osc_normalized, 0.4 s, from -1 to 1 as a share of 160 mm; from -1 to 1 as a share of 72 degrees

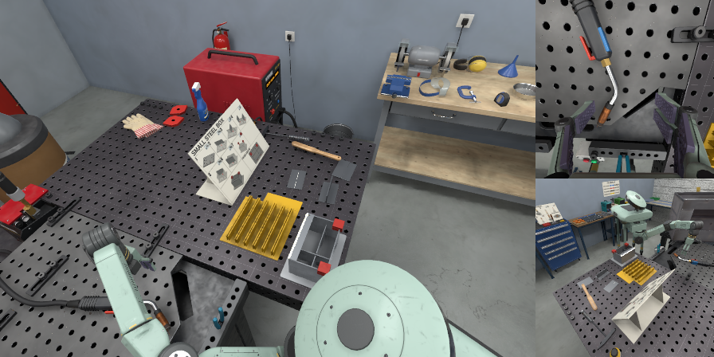R 748 203 134, -1 0 -100, 40 -92 -1, 90. Base. Camera 133 172 1001, 51 -47 -72, -72 -69 -7

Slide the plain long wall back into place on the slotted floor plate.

[-0.342, -0.531, 0.188, 0.004, -0.018, -0.452, -0.51, 0.000, 0.000, 0.000]
